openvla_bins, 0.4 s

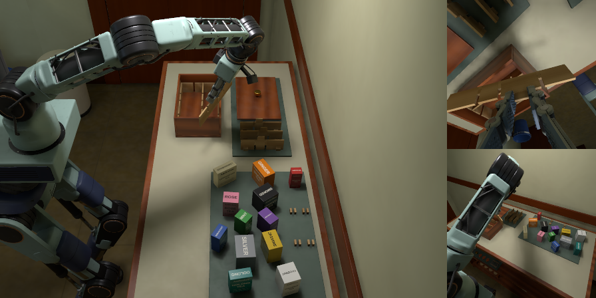R -30 -175 1430, -35 50 79, -44 66 -62, 23. Base. Camera 1077, 1 -71 -71

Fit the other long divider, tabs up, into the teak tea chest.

89 95 167 128 76 74 20 128 128 128
